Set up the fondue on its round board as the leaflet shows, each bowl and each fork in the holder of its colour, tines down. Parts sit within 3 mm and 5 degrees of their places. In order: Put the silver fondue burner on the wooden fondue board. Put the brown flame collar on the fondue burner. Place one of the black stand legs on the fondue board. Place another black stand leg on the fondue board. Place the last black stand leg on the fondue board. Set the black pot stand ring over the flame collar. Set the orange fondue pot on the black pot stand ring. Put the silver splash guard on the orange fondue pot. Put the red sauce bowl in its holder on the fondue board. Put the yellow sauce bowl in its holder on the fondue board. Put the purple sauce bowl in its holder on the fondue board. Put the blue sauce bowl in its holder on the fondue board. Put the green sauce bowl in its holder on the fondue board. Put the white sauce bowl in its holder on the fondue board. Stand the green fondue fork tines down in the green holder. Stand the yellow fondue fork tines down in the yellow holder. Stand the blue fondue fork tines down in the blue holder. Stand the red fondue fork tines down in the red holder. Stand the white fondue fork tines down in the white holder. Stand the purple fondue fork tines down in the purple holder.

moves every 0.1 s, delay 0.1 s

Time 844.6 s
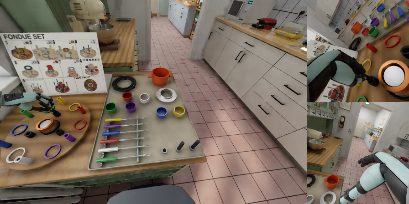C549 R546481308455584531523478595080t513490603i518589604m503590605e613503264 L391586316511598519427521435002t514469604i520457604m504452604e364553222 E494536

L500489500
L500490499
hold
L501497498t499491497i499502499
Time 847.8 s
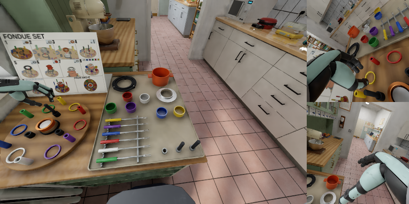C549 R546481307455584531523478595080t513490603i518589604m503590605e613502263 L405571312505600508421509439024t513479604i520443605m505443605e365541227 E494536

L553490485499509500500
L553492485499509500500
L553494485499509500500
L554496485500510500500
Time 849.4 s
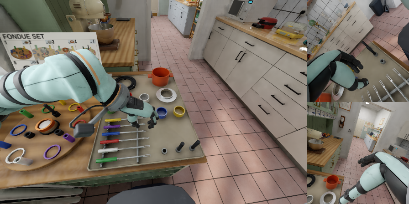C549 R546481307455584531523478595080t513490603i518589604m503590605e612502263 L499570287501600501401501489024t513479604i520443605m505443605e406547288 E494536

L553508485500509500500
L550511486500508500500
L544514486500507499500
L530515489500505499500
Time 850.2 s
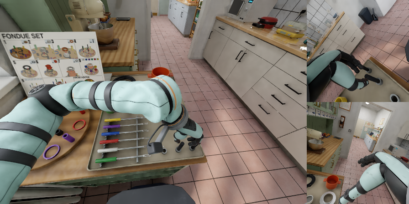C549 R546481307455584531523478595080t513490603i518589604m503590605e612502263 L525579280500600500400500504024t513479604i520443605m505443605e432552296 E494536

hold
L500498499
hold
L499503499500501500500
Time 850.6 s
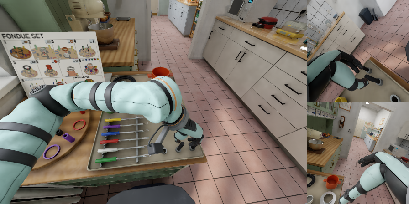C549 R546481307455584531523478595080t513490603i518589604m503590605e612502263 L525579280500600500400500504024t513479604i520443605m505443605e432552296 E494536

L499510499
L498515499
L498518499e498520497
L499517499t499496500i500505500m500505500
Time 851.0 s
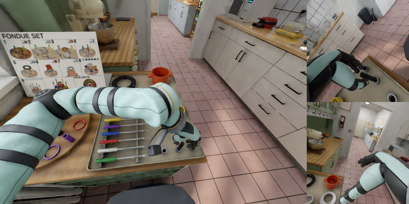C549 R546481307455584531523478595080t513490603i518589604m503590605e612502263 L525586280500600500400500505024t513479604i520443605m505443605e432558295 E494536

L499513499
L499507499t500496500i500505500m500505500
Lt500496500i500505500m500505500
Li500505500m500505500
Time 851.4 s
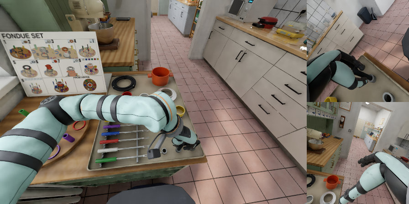C549 R546481307455584531523478595080t513490603i518589604m503590605e612502263 L525590280500600500400500505014t513475604i520448605m505449605e432561294 E494536

L499499499t500497500i500505500m500505500
Lt500496500i500506500m500505500
Li500506500m500505500
Lt500499500i499504500m500501500
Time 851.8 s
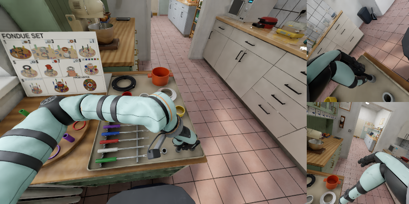C549 R546481307455584531523478595080t513490603i518589604m503590605e612502263 L525590280500600500400500505007t513472605i521454606m506454606e431561294 E494536

Lt500496498i499502498m500502498
Lt501491497i498503498m499503498
Lt501488496m499504497
L500493499t501491497m500503498
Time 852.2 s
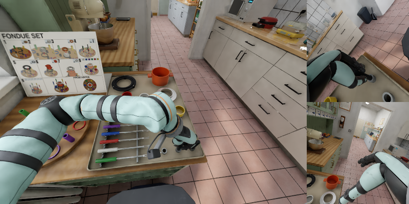C549 R546481307455584531523478595080t513490603i518589604m503590605e612502263 L525590280500600500400500505005t513471604i520454605m505454605e431562294 E494536

L500483499t501492498i499505498m500504498
L496477499
L491474499500499500500
L480474500500496499500t501490497m500505498
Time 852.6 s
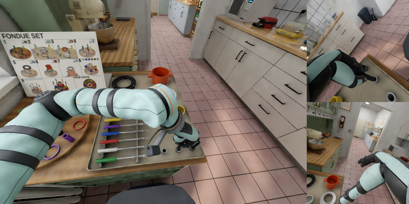C549 R546481307455584531523478595080t513490603i518589604m503590605e612502263 L523581281500600500400500504005t513471604i520454605m505454605e430554295 E494536

L463477502500492499500
L452481503500490500500e453488489
L448485503500490500500e449491483
L446488503500489500500e446492476
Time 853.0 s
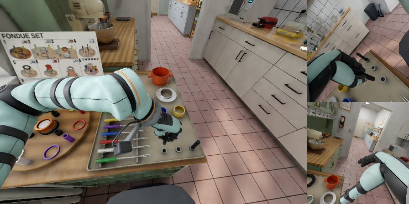C550 R546481307455584531523478595080t513490603i518589604m503590605e612502263 L505573282501600501400501490005t513471604i520454605m506454605e411548290 E494536

L446489503500489501500e446494471
L447491503500489501500e448493465
L447493503500489501500e449493458
L446493503499489501500e452493452
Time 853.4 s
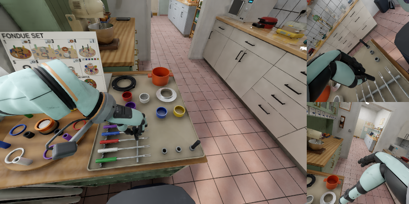C549 R546481307455584531523478595080t513490603i518589604m503590605e612502263 L481570284502600501404502473005t513471604i520454605m506454605e387545274 E494536

L446494503499489500500
L446495503500489501500
L446495504500489501500
L447496504500489500500
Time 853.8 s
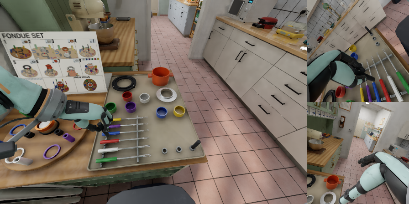C549 R546481307455584531523478595080t513490603i518589604m503590605e613502263 L457567286502600501410502457005t513471604i520454605m506454605e370540247 E494536

L446497503500489500500
L445497502499489501500
L447498503499489501500e524424435
L448498504500489501500
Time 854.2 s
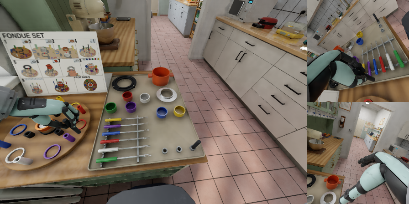C549 R546481307455584531523478595080t513490603i518589604m503590605e613502264 L434567288503600501418502443005t513471604i520454605m506454605e372516216 E494536

L446497504501489502500
L445499503501489501500e508493477
L445501503501489501500e500506483
L446503502500489501500e496510489
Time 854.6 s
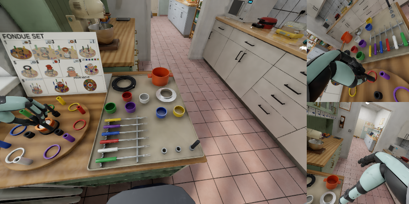C549 R546481307455584531523478595080t513490603i518589604m503590605e612502264 L409567290502600503429504429005t513471604i520454605m506454605e377509204 E494536

L447504502499489501500e496508494
L450506503500490501500e496509498
L454510503500490501500e495509502
L464512502499492501500
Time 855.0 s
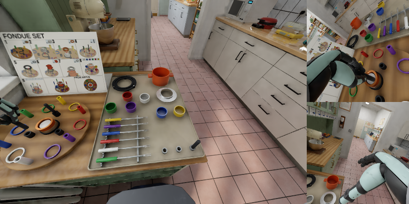C549 R546481307455584531523478595080t513490603i518589604m503590605e613502264 L387570292502600503442504418005t513471604i520454605m506454605e376513202 E494536

L477513501499496501500
L490511500500498501500
L498504499
L501499499
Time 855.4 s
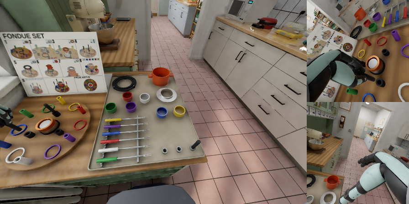C549 R546481307455584531523478595080t513490603i518589604m503590605e613502264 L380575292502600503446504416005t513471604i520454605m506454605e375514203 E494536

L501498499500500501500
hold
hold
L501505498
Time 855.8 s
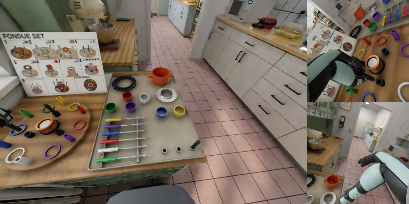C549 R546481307455584531523478595080t513490603i518589604m503590605e613502264 L380575292501600503446503416005t513471604i520454605m506454605e375514203 E494536

L502511497501500501500
L502513497502500501500
L501513498
L501512499
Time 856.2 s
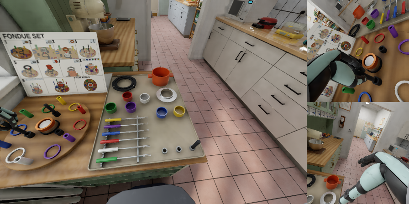C549 R546481307455584531523478595080t513490603i518589604m503590605e613502264 L380581292500600505446504416005t513471604i520454605m506454605e375514203 E494536

L501511499
L500509499
L500507499
L501504499
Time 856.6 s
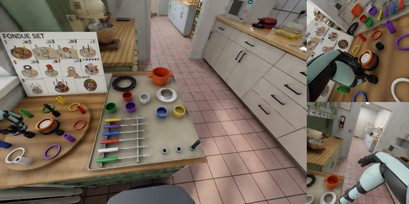C549 R546481307455584531523478595080t513490603i518589604m503590605e613502264 L380586292500600505446504416005t513471604i520454605m506454605e374515204 E494536

hold
hold
hold
Lt500495499i499502499m499503499
L500498499500501500500t500499500i500501500m500501500
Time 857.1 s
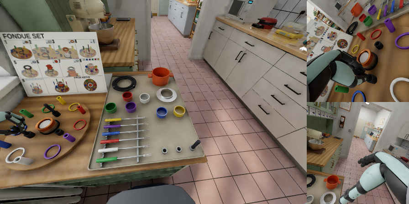C549 R546481307455584531523478595080t513490603i518589604m503590605e613502264 L380587292500600505446504416005t513471604i520454605m506454605e374516204 E494536

Lt500501500i500499500m500499500
L501498499500500500500t500502500i500498500m501498500
Lt500502500i500498500m500497500
L501496499t500503500i500497500m500497500
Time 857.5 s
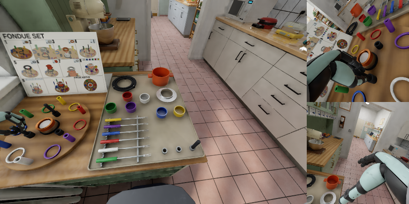C549 R546481307455584531523478595080t513490603i518589604m503590605e613502264 L380587292500600505446504416009t513473604i520452605m506452605e374516205 E494536

L501487499t500507500i500491500m500491500
L500477499t500505500
L500476499t500503500m500494500
L501480499
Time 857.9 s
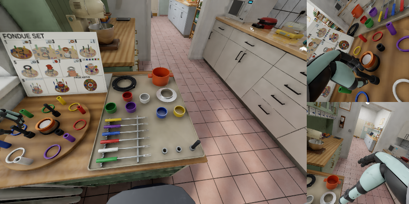C549 R546481307455584531523478595080t513490603i518589604m503590605e613502264 L380580292500600505446504416022t513478604i520445605m506444605e375514203 E494536

L501488499
hold
hold
hold
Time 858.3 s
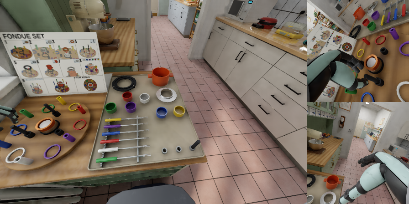C549 R546481307455584531523478595080t513490603i518589604m503590605e613502264 L380577292500600505446504416023t513479604i520443605m506443606e375514202 E494536

R501496497 L501496498
R501488495501500500500e501490495 L501488498e499492499
R501479495e502481491 L501479498501500500500e497484498
R501473495e501475491 L501473497e496480498
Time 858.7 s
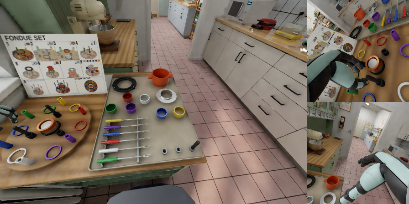C548 R546480308455584531523477595080t513490603i518589604m503590605e612502263 L380576293500600505446505416023t513479604i520443605m506443606e375514203 E494536

R501472496e499475494 L500472497e496480499
R501477500e500478494 L500477500e496482501
R500482503e501481495 L501481501e496483502
R500483503e501481495 L501482501e497483502
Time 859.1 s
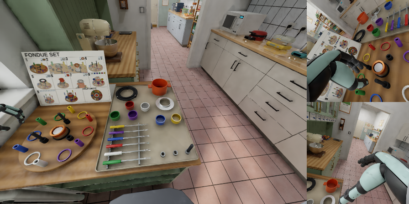C545 R545482315455584531523477595080t513490603i518589604m503590605e611503268 L380577300501600505446505416023t513479604i520443605m506443606e373518209 E494536

R501487502e503483494 L500486501e496484503
R501494501e504491497 L501494500e497490504
R501499500 L501499499
L500500499499500501500
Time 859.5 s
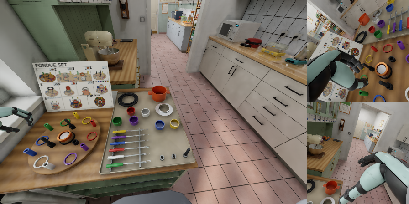C544 R544486320455584531523477595080t513490603i518589604m503590605e612506270 L379582304501600505446505416023t513479604i520443605m506443606e371520214 E494536

L500498500
hold
L502496498
L512490497501502500500
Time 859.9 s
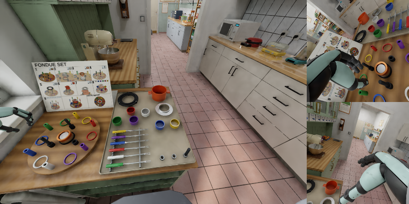C544 R544486320455584531523477595080t513490603i518589604m503590605e612505269 L379581304500600504446503416023t513479604i520443605m506443606e371520213 E494536

L524484497500504500500
L537486497500507500500
L548491497500509500500
L553494496499510500500
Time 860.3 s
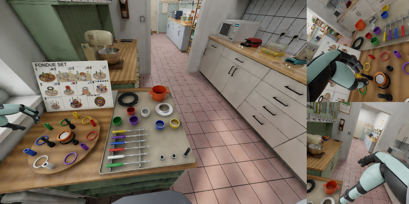C544 R544486320455584531523477595080t513490603i518589604m503590605e612505269 L394576303500600505438503422023t513479604i520443605m506443606e372519213 E494536

L554497496499510499500
L554499496500510499500
L554500496500510499500
L554501496500510500500
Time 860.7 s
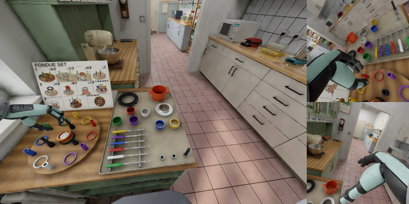C544 R544486320455584531523477595080t513490603i518589604m503590605e612505269 L418576301500600503427502432023t513479604i520443605m506443606e369523220 E494536

L554502496500510500500
L554502496500510499500
L553503496500510499500
L553504496500510500500e506523553
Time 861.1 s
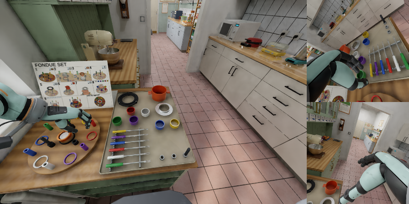C544 R544486319455584531523477595080t513490603i518589604m503590605e612505269 L442578300500600503417502444023t513479604i520443605m506443606e367535239 E494536

L553504496500510500500
L553504495500511499500
L553505495500510499500
L553506496500510500500
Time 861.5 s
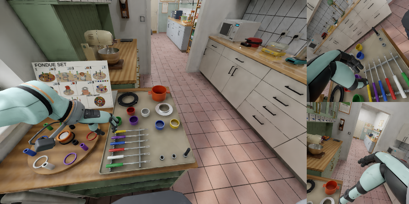C544 R544486319455584531523477595080t513490603i518589604m503590605e612505269 L466581298500600502409501458023t513479604i520443605m506443606e375543264 E494536

L553507496500510500500
L552507496500510499500
L552507496500510499500
L552508495500510499500
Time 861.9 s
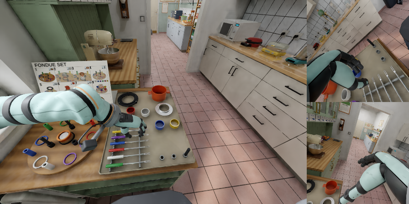C544 R544486319455584531523477595080t513490603i518589604m503590605e612505269 L489585297500600502404501473023t513479604i520443605m506443606e394548285 E494536

L551509495500510500500
L550510496500509500500
L550511497500509499500
L550512496500510499500
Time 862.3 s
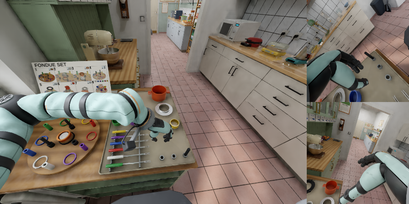C544 R544486319455584531523477595080t513490603i518589604m503590605e612505269 L512590295500600501401500487023t513479604i520443605m506443606e416552297 E494536

L549513496500510499500e549518510
L546516497500508499500
L541518498500507499500
L528517498500506499500
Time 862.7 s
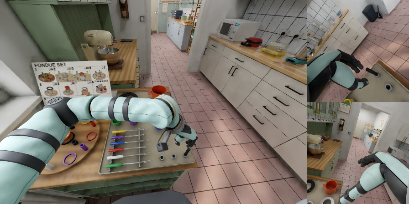C544 R544486319455584531523477595080t513490603i518589604m503590605e611505269 L533597294499600500400499501023t513479604i520443605m506443606e437559300 E494536

L515514499500503499500
L505508500
hold
hold
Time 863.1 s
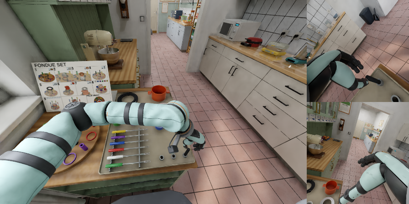C544 R544486319455584531523477595080t513490603i518589604m503590605e611505269 L537601294500600500400500504023t513479604i520443605m506443606e442562300 E494536

hold
L500499499
hold
L499502499
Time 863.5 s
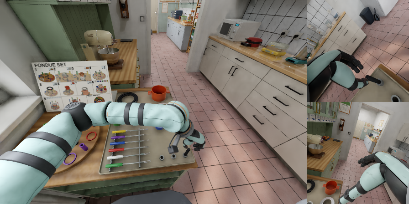C544 R544486319455584531523477595080t513490603i518589604m503590605e611505269 L538601294500600500400500504023t513479604i520443605m506443606e442562300 E494536

L498510500500501500500
L497516500
L498519499
L499518499t500494500i500506500m500506500
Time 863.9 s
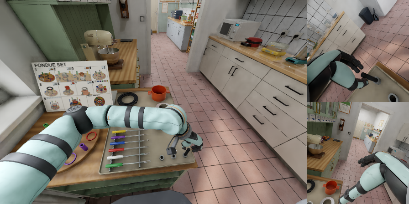C544 R544486319455584531523477595080t513490603i518589604m503590605e611505269 L537608294500600500400500505023t513479604i520443605m506443606e441567299 E494536

L499514498
L499509498i500506500m500506500
L499503499t500495500i499506500m499506500
Lt500496500i500506500m500506500
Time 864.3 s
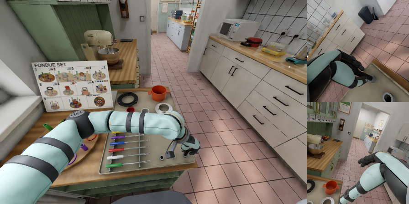C544 R544486319455584531523477595080t513490603i518589604m503590605e611505269 L537613294500600500400500505011t513473604i520450606m506450606e441570298 E494536

Lt500496500i500506500m500506500
Lt500501500m500506500
L499499499t500496499i499503499m500502499
Lt501491497i499503498m499503497
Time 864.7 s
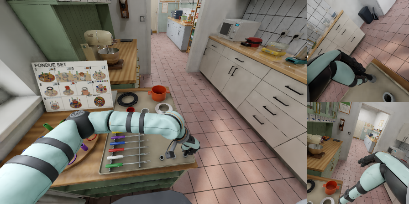C544 R544486319455584531523477595080t513490603i518589604m503590605e611505269 L537613294500600500400500505007t513473605i521454606m506455606e441570298 E494536

Lt501487496i499503498
Li499504498m499503498
Li498506498m500504498
L499494499i498507498m500505498
